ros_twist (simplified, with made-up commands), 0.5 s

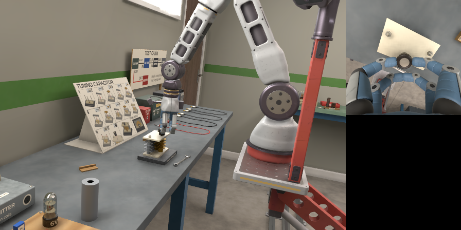R 642 -19 105, 1 0 -100, 43 -90 0, 25, tips 19 -18 130, 18 23 130, -18 4 130, -18 -6 130. Base. Camera 281 1070 442, 29 -93 -22, -94 -32 9

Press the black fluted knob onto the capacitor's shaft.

twist: {linear: {x: 0.000, y: 0.000, z: 0.009}, angular: {x: 0.00, y: 0.00, z: 0.00}}
gripper: {position: 0.026}
thumb: {thumb_x: 0.002, thumb_y: -0.047, thumb_z: 0.032}
index: {index_x: 0.000, index_y: 0.066, index_z: 0.046}
middle: {middle_x: 0.000, middle_y: 0.063, middle_z: 0.058}
ring: {ring_x: 0.000, ring_y: -0.064, ring_z: 0.055}
cmd_vel: {linear: {x: 0.000, y: 0.000}, angular: {z: 0.000}}
